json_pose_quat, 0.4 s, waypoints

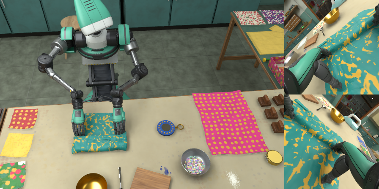R 713 -101 876, 9 -1 -100, 100 0 9, 96, tips 15 -18 120, 21 101 125, 4 101 126, -12 103 122, -28 101 104. L 722 114 875, 9 0 -100, -100 0 -9, 96, tips 16 17 121, 21 -101 126, 4 -102 126, -13 -102 122, -28 -101 104. Base. Camera 1688 161 2270, -66 8 -75, 10 100 1
{"right": {"position": [0.713, -0.101, 0.876], "rotation": [0.035, 0.707, 0.706, 0.031], "gripper": 0.096, "thumb": [0.015, -0.018, 0.120], "index": [0.021, 0.101, 0.125], "middle": [0.004, 0.101, 0.126], "ring": [-0.012, 0.103, 0.122], "little": [-0.028, 0.101, 0.104]}, "left": {"position": [0.722, 0.114, 0.875], "rotation": [0.033, -0.706, 0.707, -0.032], "gripper": 0.096, "thumb": [0.016, 0.017, 0.121], "index": [0.021, -0.101, 0.126], "middle": [0.004, -0.102, 0.126], "ring": [-0.013, -0.102, 0.122], "little": [-0.028, -0.101, 0.104]}, "base": [0.000, 0.000, 0.000]}

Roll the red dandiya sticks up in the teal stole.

{"right": {"position": [0.719, -0.100, 0.875], "rotation": [0.029, 0.707, 0.706, 0.027], "thumb": [0.016, -0.009, 0.124], "index": [0.021, 0.102, 0.125], "middle": [0.004, 0.104, 0.125], "little": [-0.027, 0.101, 0.104]}, "left": {"position": [0.728, 0.114, 0.873], "rotation": [0.030, -0.706, 0.707, -0.028], "thumb": [0.017, 0.012, 0.122], "index": [0.021, -0.102, 0.126], "middle": [0.005, -0.104, 0.125], "little": [-0.028, -0.102, 0.104]}}
